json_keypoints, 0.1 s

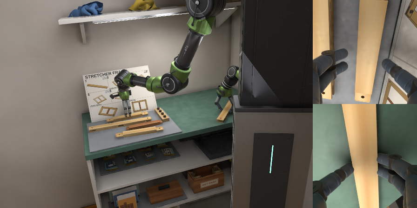R 464 130 20, -2 -8 -100, -27 -96 8, 32, tips 0 -24 144, 12 25 146, -12 25 146. L 355 709 49, -6 -3 -100, 88 47 -7, 53, tips 0 36 145, 12 -34 147, -12 -34 146. Base. Camera -980 188 662, 90 22 -38, 21 -97 -9
{"right": {"points": [467.0, 139.1, 139.2, 471.4, 155.0, 17.5, 457.6, 105.1, 21.6], "thumb": [0.0, -24.1, 144.2], "index": [11.5, 25.0, 146.2], "middle": [-11.5, 25.0, 145.9]}, "left": {"points": [362.6, 713.1, 168.6, 386.9, 725.9, 46.3, 322.7, 692.0, 51.6], "thumb": [0.0, 35.5, 145.2], "index": [11.5, -34.4, 146.6], "middle": [-11.5, -34.3, 146.4]}, "base": [0.0, 0.0, 0.000]}

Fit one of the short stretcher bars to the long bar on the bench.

{"right": {"points": [467.4, 139.0, 137.7, 469.8, 148.0, 16.6, 459.9, 112.0, 19.5], "thumb": [0.0, -3.4, 136.4], "index": [11.5, 6.3, 140.4], "middle": [-11.5, 7.2, 140.1]}, "left": {"points": [363.2, 713.1, 158.4, 387.5, 725.9, 36.0, 323.4, 692.0, 41.4], "thumb": [0.0, 36.0, 145.3], "index": [11.5, -34.0, 146.7], "middle": [-11.5, -33.9, 146.5]}, "base": [0.0, 0.1, 0.000]}
